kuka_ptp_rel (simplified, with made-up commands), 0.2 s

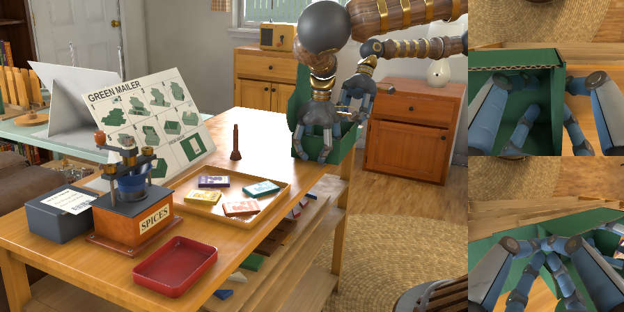R joints 73 60 -104 115 80 -66 -5, 558 -173 63, 4 55 -84, 69 59 42, 16, tips 0 -20 181, 12 -12 177, -1 16 179, -15 0 179. L joints 32 78 -113 105 71 -71 34, 592 63 20, 2 -1 -100, -71 70 -2, 51, tips 0 36 179, 31 3 178, -6 -35 179, -37 2 179. Torso joints 351. Base. Camera 164 1340 537, 46 -81 -37, -87 -50 0

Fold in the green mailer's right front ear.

R: PTP_REL {A1 -4.70, A2 2.37, A3 -0.25, A4 0.48, A5 -1.55, A6 -1.13, A7 0.56}
R: GRIP(12.7)
R: SET_index({index_x 1.7, index_y 1.0, index_z 0.2})
R: SET_middle({middle_x 1.1, middle_y 0.0, middle_z -0.8})
L: PTP_REL {A1 -0.05, A2 0.01, A3 0.03, A4 -0.05, A5 0.05, A6 -0.02, A7 -0.03}
L: GRIP(65.5)
